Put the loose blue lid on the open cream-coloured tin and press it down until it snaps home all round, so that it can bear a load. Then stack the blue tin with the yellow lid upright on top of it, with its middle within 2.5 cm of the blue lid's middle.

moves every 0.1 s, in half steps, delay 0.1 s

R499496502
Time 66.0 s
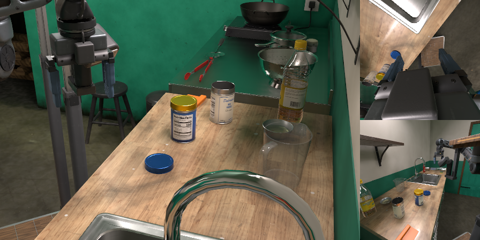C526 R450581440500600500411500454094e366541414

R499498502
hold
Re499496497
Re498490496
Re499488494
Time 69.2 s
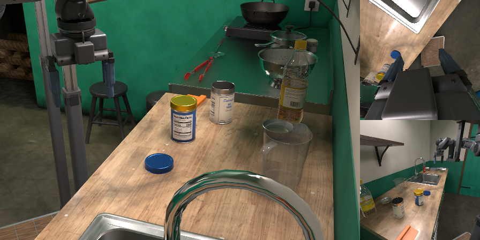C526 R450581440500600500411500454094e367525408

R522528510498484496500e527546492
R530538513498480496500e535556492
R535548520496476495500e541566494
R541556529496472495500
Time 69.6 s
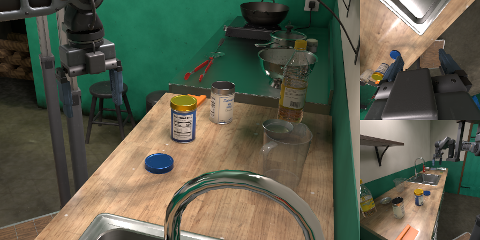C526 R456589442503600499418502442094e374537406

R545564536496468492500
R548568543496466492500e558610508
R548572553494464491500e557634515
R549576563494464491500e561620525
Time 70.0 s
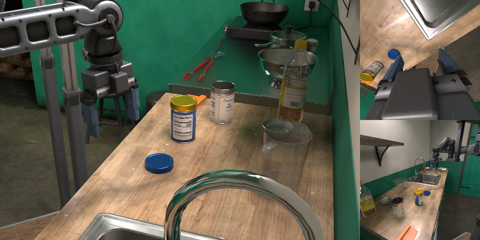C526 R465601449507600497432503427094e382550406

R546574571494464491500e558604533
R542572580496464492500e555608540
R537570587496464492500e552606548
R532564588494466491500e546592549
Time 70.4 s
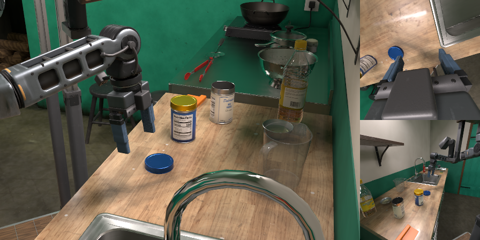C526 R475618463514599497454503411094e395574413

R524558588494470491500e538588553
R517552587496472492500e533582554
R511546583497474493500e526572554
R506538572496478495500e520560548
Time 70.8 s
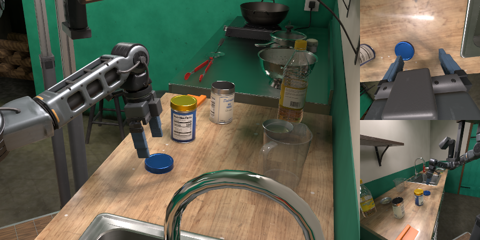C526 R481633484520598497478502402094e405597427

R503528563496482495500e516550543
R501522552498486496500e512538535
R498514538499490497500e506526526
R498506523499494497500e501516516
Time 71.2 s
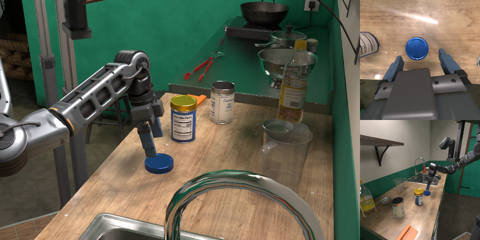C526 R482639495523597498490500401094e408604434

hold
hold
hold
hold
hold
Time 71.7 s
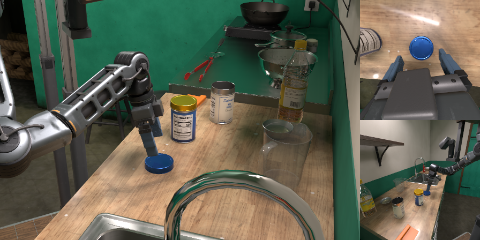C526 R482640498524597498493500400094e408606436

R496494502
hold
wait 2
R504510498
R508524496
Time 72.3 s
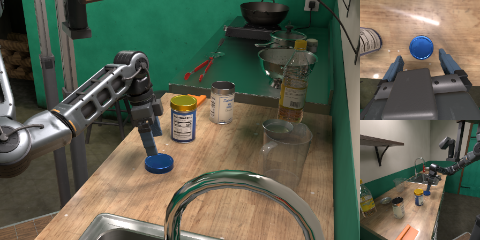C526 R482640498524597498493500400094e408606436

R509534497
R509538497
R509536497
R508532498
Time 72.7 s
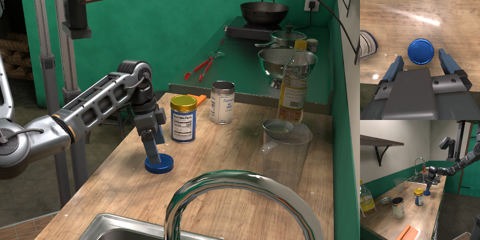C526 R484648497524597498493500400094e406609437

R507526500
R504520501
R502512501
hold
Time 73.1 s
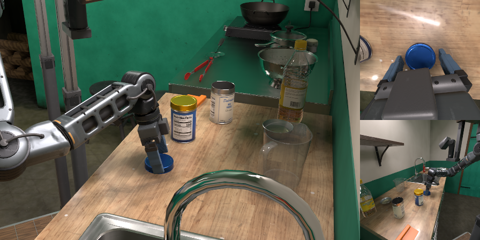C526 R486654497524597498493500400094e406610438

hold
R497496501500500500460
R497496501500500500460
R497496501500500500460
Re503494495
R499496502500500500460
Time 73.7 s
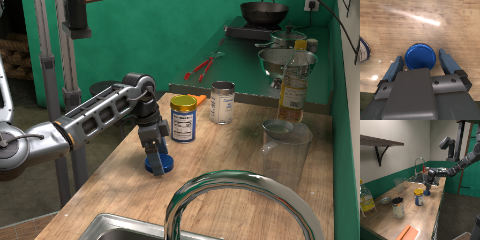C526 R486654497524597498493500400088e406610438

R499496502500500500460
R499498502500500500490
R499498502500500500490
R499496502500500500490
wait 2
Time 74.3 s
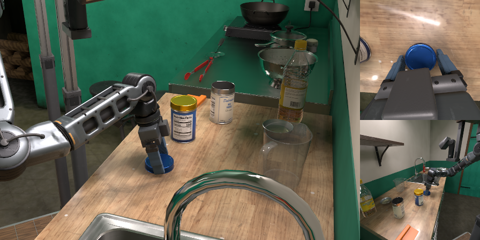C526 R486654497524597498493500400083e406610438

R497498501
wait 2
R499478502
R501456503
R508434506498498499500
